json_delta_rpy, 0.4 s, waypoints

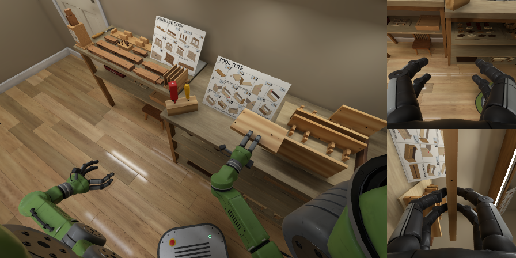R 448 -310 1012, 71 -71 0, 0 0 100, 9, tips 18 -12 145, 18 13 146, -18 12 146, -18 -12 146. L 448 373 854, 61 -55 -57, -67 -74 0, 90, tips 19 53 146, 18 -53 147, -18 -53 147, -18 53 146. Base. Camera 100 -6 1650, 55 -8 -83, -13 -99 0

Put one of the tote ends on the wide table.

{"right": {"position": {"x": 0.7, "y": -0.8, "z": -0.1}, "rotation": {"roll": 0.0, "pitch": -0.1, "yaw": 0.0}, "grip": 0.00, "thumb": {"thumb_x": 0.0, "thumb_y": 31.5, "thumb_z": -20.5}, "index": {"index_x": 0.0, "index_y": -46.9, "index_z": -37.1}, "middle": {"middle_x": 0.0, "middle_y": -46.9, "middle_z": -38.0}, "ring": {"ring_x": 0.0, "ring_y": 46.2, "ring_z": -35.7}}, "left": {"position": {"x": 0.5, "y": -0.7, "z": 0.0}, "rotation": {"roll": 0.1, "pitch": 0.0, "yaw": 0.0}, "index": {"index_x": 0.0, "index_y": -0.7, "index_z": -0.2}, "middle": {"middle_x": 0.0, "middle_y": -0.9, "middle_z": -0.2}, "ring": {"ring_x": 0.0, "ring_y": -0.3, "ring_z": 0.0}}, "base": {"forward": 1.9, "left": 65.0, "turn_left": -8.7}}
